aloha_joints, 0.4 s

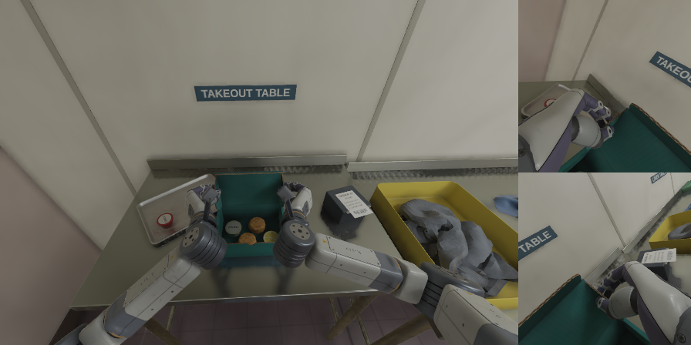R joints 41 31 -67 123 -24 -95 149, 568 -97 191, 84 39 -38, 44 -90 6, 1, tips 17 40 123, 23 57 125, 6 55 123, -10 42 56, -22 42 51. L joints 23 23 -46 124 -32 -85 131, 568 113 191, 84 -39 -38, -45 -89 -6, 0, tips 17 -38 124, 24 -54 125, 5 -51 124, -10 -42 56, -22 -42 51. Torso joints 793. Camera 136 -3 615, 77 -3 -64, -4 -100 0
[0.397, 0.405, -0.803, 2.170, -0.554, -1.482, 2.286, 0.00, 0.017, -0.038, 0.124, 0.024, -0.054, 0.125, 0.005, -0.051, 0.124, -0.010, -0.042, 0.056, -0.022, -0.042, 0.051, 0.707, 0.539, -1.163, 2.147, -0.423, -1.664, 2.595, 0.01, 0.017, 0.040, 0.123, 0.023, 0.057, 0.125, 0.006, 0.055, 0.123, -0.010, 0.042, 0.056, -0.022, 0.042, 0.051, 0.793]

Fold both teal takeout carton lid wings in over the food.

[0.399, 0.391, -0.817, 2.162, -0.567, -1.470, 2.288, 0.00, 0.014, -0.050, 0.120, 0.022, -0.046, 0.123, 0.005, -0.045, 0.121, -0.011, -0.043, 0.056, -0.021, -0.041, 0.051, 0.711, 0.525, -1.172, 2.139, -0.430, -1.648, 2.589, 0.00, 0.015, 0.051, 0.119, 0.022, 0.049, 0.122, 0.006, 0.050, 0.122, -0.011, 0.043, 0.056, -0.021, 0.041, 0.051, 0.793]
